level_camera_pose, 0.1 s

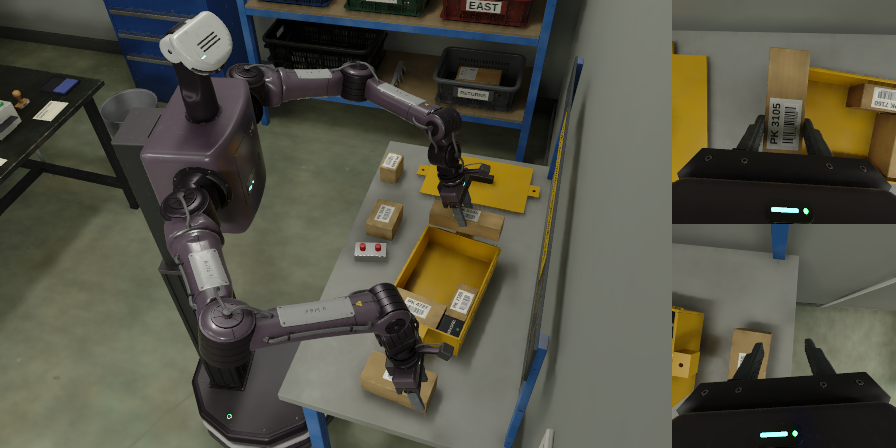R 96 1153 582, 26 96 -13, -19 -8 -98, 58. L 266 1156 1090, 31 94 -14, -41 0 -91, 52. Base. Camera 1305, -5 73 68, 100 7 0
R524788395526596487481492402058 L567789522531594486459500409052 B500500500

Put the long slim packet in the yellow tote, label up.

R524788396 L561790512530594485455500411049
